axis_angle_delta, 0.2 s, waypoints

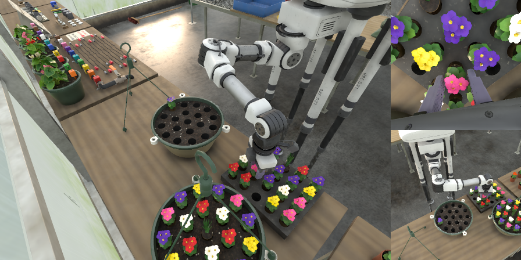R 595 349 936, -1 -1 -100, 26 97 -1, 39. Base. Camera 910 635 1557, -23 -64 -73, -92 39 -5

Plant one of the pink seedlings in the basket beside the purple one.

position: 0.0 0.0 -0.7; rotation: 0.82 -0.55 0.16 0.1; gripper: 3.6
base: 0.0 0.0 0.0
